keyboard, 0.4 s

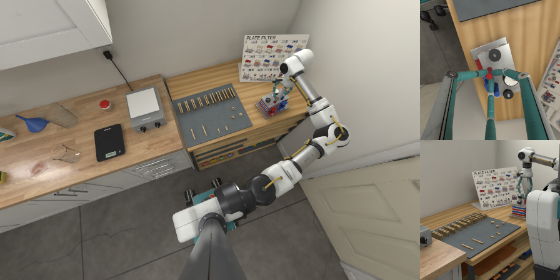R 417 840 600, 0 100 0, 38 0 92, 9, tips 0 -12 198, 8 5 198, -8 8 198. Base. Camera 980, -1 93 36, 100 1 0

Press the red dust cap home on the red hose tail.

> f6 z21
